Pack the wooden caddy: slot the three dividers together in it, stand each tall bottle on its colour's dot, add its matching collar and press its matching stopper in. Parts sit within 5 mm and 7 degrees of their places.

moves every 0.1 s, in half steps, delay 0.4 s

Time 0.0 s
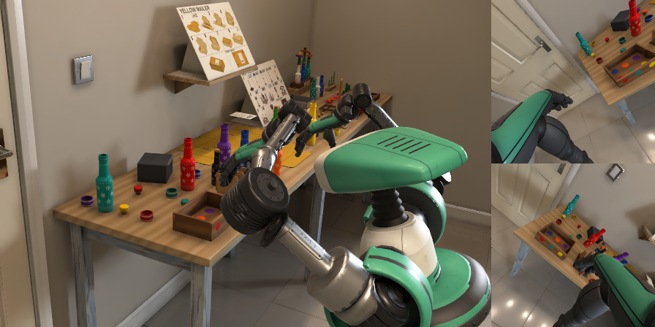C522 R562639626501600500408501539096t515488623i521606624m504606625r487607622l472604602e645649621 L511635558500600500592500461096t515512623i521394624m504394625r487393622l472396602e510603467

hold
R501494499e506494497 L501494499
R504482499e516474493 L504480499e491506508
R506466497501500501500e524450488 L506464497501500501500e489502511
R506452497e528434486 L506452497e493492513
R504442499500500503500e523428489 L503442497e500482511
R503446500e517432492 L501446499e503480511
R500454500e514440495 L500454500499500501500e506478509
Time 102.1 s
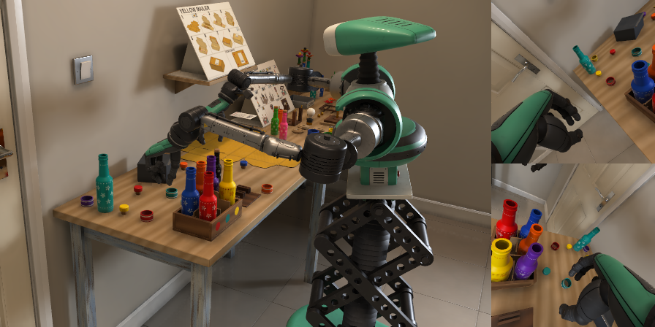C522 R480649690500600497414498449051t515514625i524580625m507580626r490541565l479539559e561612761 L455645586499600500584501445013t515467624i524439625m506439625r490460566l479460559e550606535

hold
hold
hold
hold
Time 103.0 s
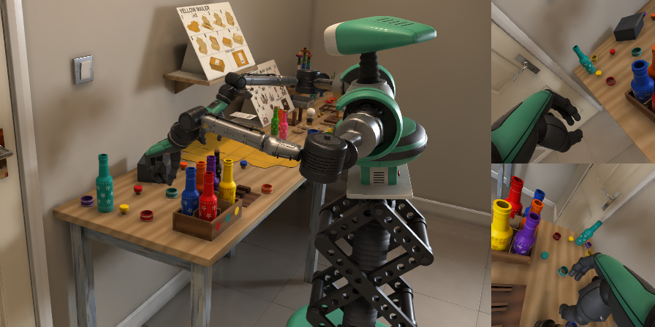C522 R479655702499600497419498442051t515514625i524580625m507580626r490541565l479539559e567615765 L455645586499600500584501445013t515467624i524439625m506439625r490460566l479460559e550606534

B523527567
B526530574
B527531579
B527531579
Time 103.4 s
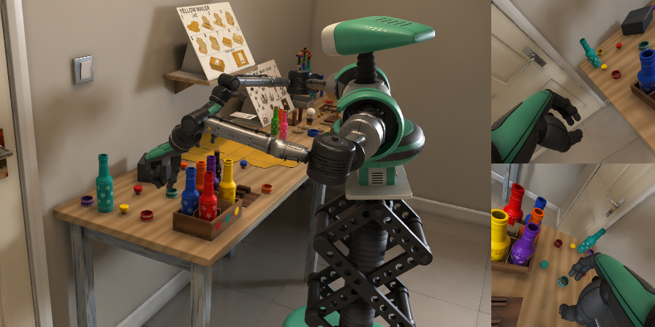C522 R469655687499600497424497435051t515514625i524580625m507580626r490541565l479539559e548615755 L456645569499600500588501453013t515467624i524439625m506439625r490460566l479460559e556606524

B525530575
B523527568
B520523558
B516518546
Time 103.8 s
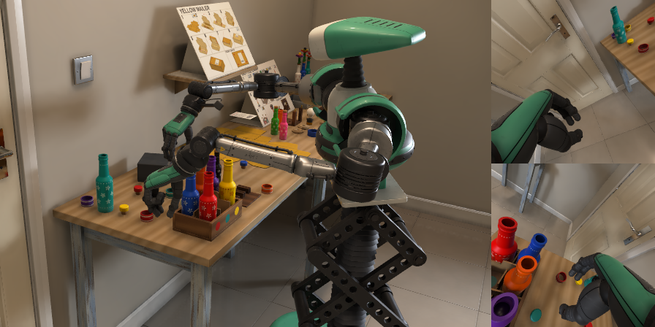C522 R452655646500600497439498420051t515514625i524580625m507580626r490541565l479539559e514615729 L463645528499600500596501472013t515467624i524439625m506439625r490460566l479460559e572606505

B511512531
B506506516
hold
hold
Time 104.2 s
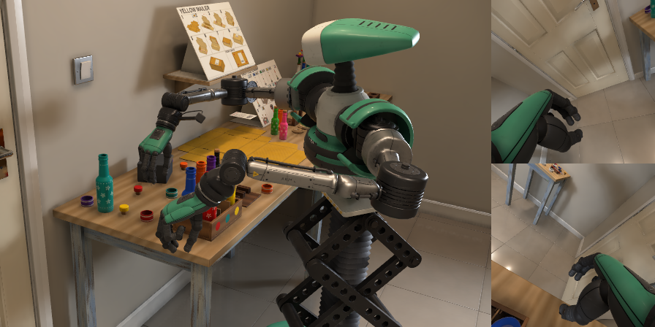C522 R445655609500600498455498411051t515514625i524580625m507580626r490541565l479539559e492615704 L477646494499600500600501490013t515467624i524439625m506439625r490460566l479460559e587606493

hold
hold
hold
hold
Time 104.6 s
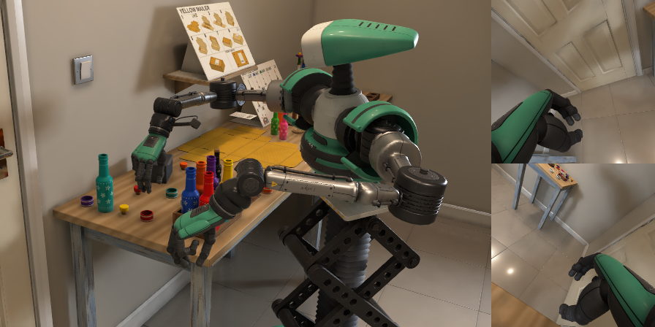C522 R444655600501600498459498409051t515514625i524580625m507580626r490541565l479539559e489615699 L482646487499600500600501494013t515467624i524439625m506439625r490460566l479460559e590606491

hold
hold
R486498517500502500500
R470496535500504500500
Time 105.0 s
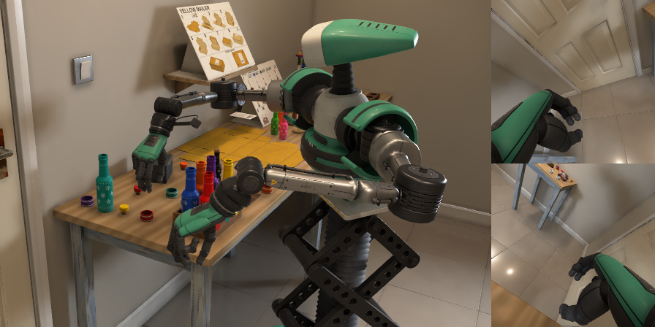C522 R444655600500600498459498409051t515514625i524580625m507580626r490541565l479539559e489615699 L481646487499600500600501494013t515467624i524439625m506439625r490460566l479460559e589606491

R447494560500508500500
R432492577500514500500
R420492589500526500500
R415490594500536500500
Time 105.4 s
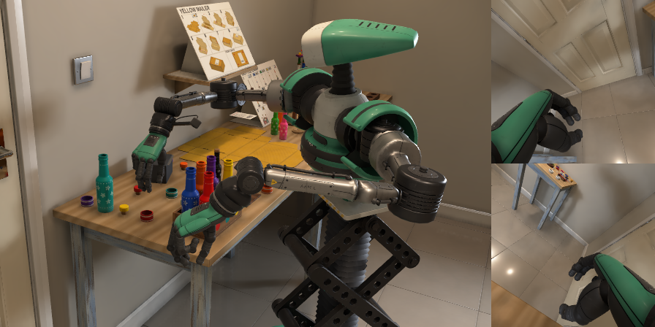C522 R442655603500600498458498409051t515514625i524580625m507580626r490541565l479539559e490615701 L482645488499600500600501494013t515467624i524439625m506439625r490460566l479460559e589606491

R415490596500546500500e511486523
R414490598500550500500e508484517
R412490596501548501500e504484510
R414490595501542501500
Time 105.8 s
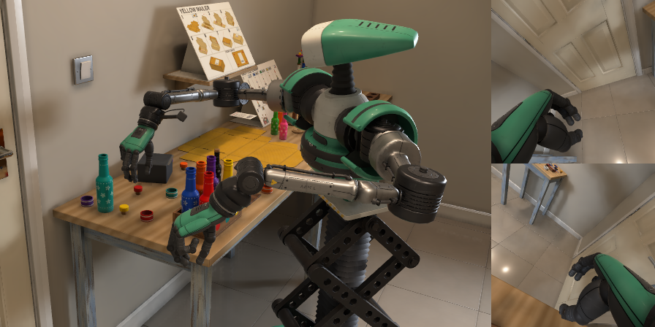C522 R428653618500600497446498416051t515514625i524580625m507580626r490541565l479539559e492614706 L481645488499600500600501494013t515467624i524439625m506439625r490460566l479460559e589606491

R418490591501530501500
R427490582501520501500
R443494564501512501500
R458494546
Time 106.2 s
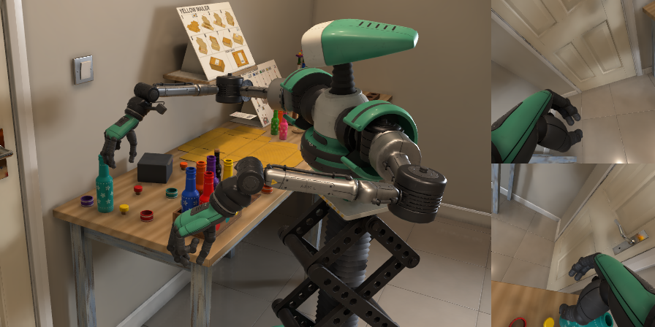C522 R411651638500600497422498437051t515514625i524580625m507580626r490541565l479539559e493611708 L482645488499600500600501494013t515467624i524439625m506439625r490460566l479460559e589606491

R478496524
hold
hold
hold
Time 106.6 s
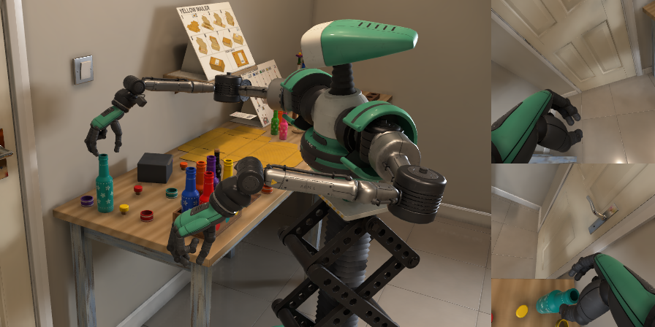C522 R397650653500600498414499448051t515514625i524580625m507580626r490541565l479539559e491611705 L481645488499600500600501494013t515467624i524439625m506439625r490460566l479460559e589606491

hold
R501516501t500503500i500497500m500496500
R503532503t500505500i500495500m500494500
R503546503t500505500i500495500m500494500
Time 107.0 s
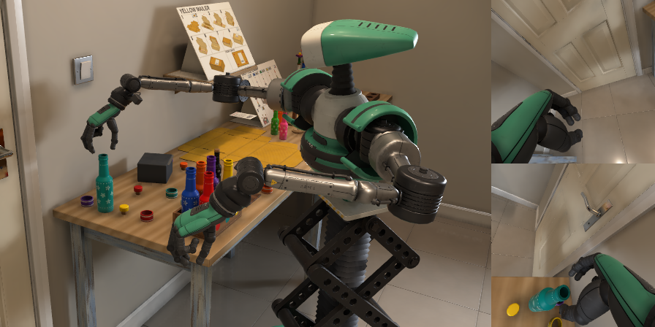C522 R395650655499600498414498448051t515514625i524580625m507580626r490541565l479539559e491611705 L482645488499600500600501494013t515467624i524439625m506439625r490460566l479460559e589606491

R501548501t500505500i500495500m500494500
R500540500t500505500i500495500m500494500
R500526500t500504500i500495500m500494500
R500512500t500505500i500495500m500494500
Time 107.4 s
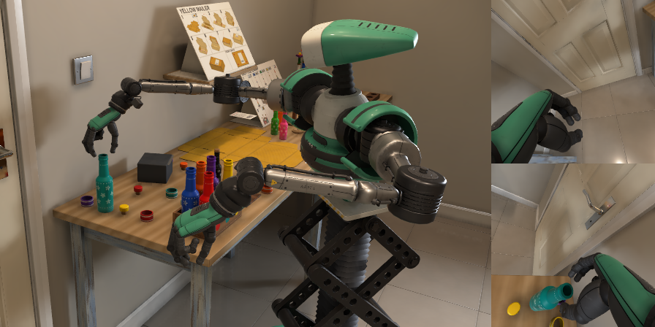C522 R396655656499600498414498449042t515518625i524576626m507575626r490541565l479539559e492613705 L481645488499600500600501494013t515467624i524439625m506439625r490460566l479460559e589606491

Rt500505500i500495500m500494500
Rt500505500i500495500m500494500
Rt500501500i500494500m500498499
Rt500505498i500498499m500496498
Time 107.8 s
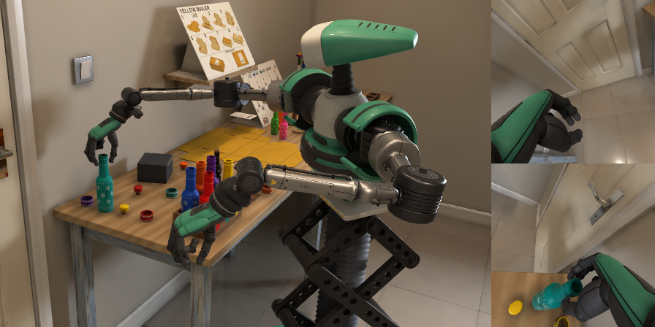C522 R396661656499600498414498449032t515522625i524570626m507568626r490541565l479539559e492615705 L481645488499600500600501494013t515467624i524439625m506439625r490460566l479460559e589606491

Rt501515496i499495498m499493497r500500498l500501498
Rt502523493i499492497m499490496r500500497l500500497
Rt502518496i499493498m499492497
Rm500491497r500500497l501500497
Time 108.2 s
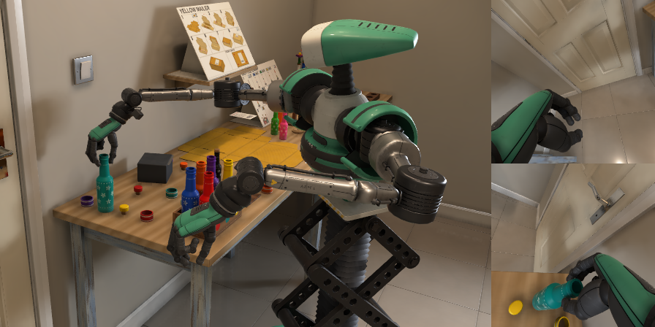C522 R396662656499600498414498449026t515524625i524565626m507565626r490541565l479539559e492615705 L481645488499600500600501494013t515467624i524439625m506439625r490460566l479460559e589606491

R503484500t501516496r500500497
R507462499l501501498
R520438495500496500500t501517495i499492498r500500497l500500498e507472516
R544420491500492500500l500500498
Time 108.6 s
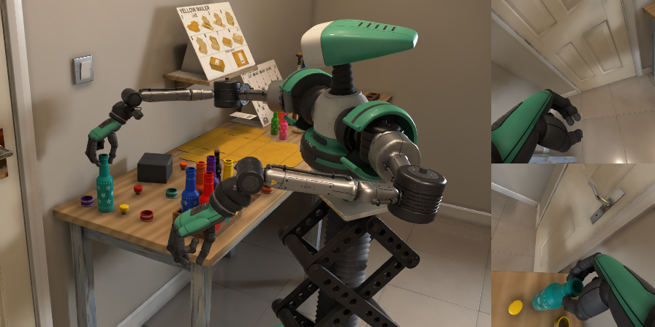C522 R396662656499600498414498449024t515526624i524566625m506564626r490541562l479539556e492615705 L481645488499600500600501494013t515467624i524439625m506439625r490460566l479460559e589606491

R565414487500488500500t502520494i498491497m499490495r500501497l500500498
R577418487500484500500t502522493i498489497m499488495l500501498
R582422484500478500500t502523493
R584424483499470499500r499501499l500501499
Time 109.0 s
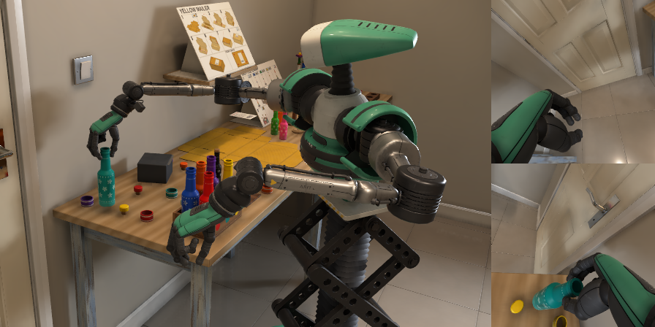C522 R400651655499600498416498446024t515527624i524566625m506564626r490540559l479539553e494611709 L481645488499600500600501494013t515467624i524439625m506439625r490460566l479460559e589606491

R588426481500462497500l500501499
R588428481500456497500
R591432481501450499500
R594434481499444499500
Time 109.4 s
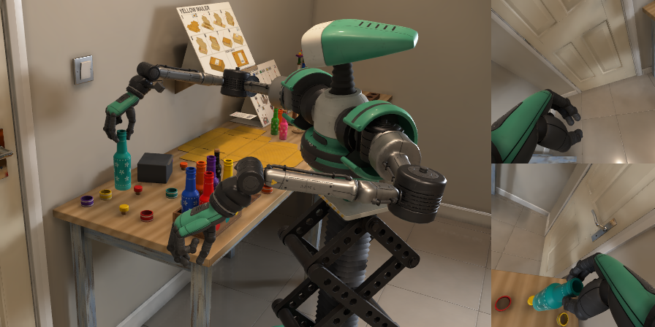C522 R416636652498600498424498435023t515527624i524566625m506564625r490542557l479540552e500607717 L481645488499600500600501494013t515467624i524439625m506439625r490460566l479460559e589606491

R595438480499442499500
R595440480500440497500e504484504
R598442480501440499500
R601446480500442497500
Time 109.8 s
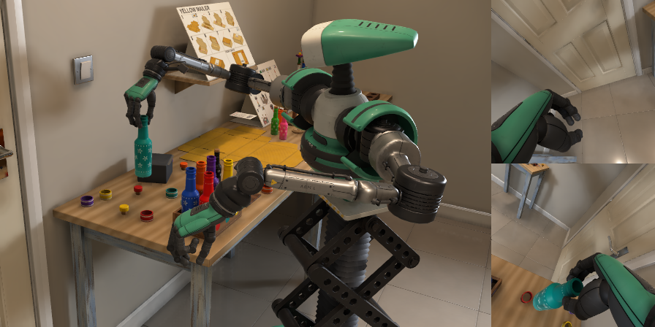C522 R434622648499600499450498414023t515527624i524566625m506564625r490542556l478541551e503605721 L481645488499600500600501494013t515467624i524439625m506439625r490460566l479460559e589606491

R602450479499448499500
R605458479499454499500
R608470479500460500500
R609484477500468497500
